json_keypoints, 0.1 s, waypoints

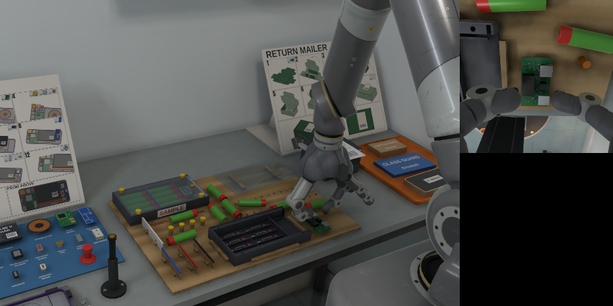R 496 -118 45, 0 -4 -100, 3 -100 4, 30, tips 0 -28 158, 30 125 156, 0 25 160, -30 125 156. Camera -261 594 720, 75 -47 -47, -49 -87 7
{"arm": {"points": [496.5, -113.6, 165.4, 495.5, -92.7, 44.6, 497.1, -143.0, 46.4], "thumb": [0.0, -28.2, 158.1], "index": [30.3, 125.4, 156.2], "middle": [0.0, 25.5, 159.9], "ring": [-30.3, 125.3, 156.2]}}

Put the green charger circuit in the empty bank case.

{"arm": {"points": [496.9, -113.1, 156.0, 496.2, -92.2, 35.2, 497.9, -142.4, 37.0], "thumb": [0.0, -27.4, 157.8], "index": [30.3, 124.7, 156.8], "middle": [0.0, 25.7, 159.7], "ring": [-30.3, 124.7, 156.8]}}
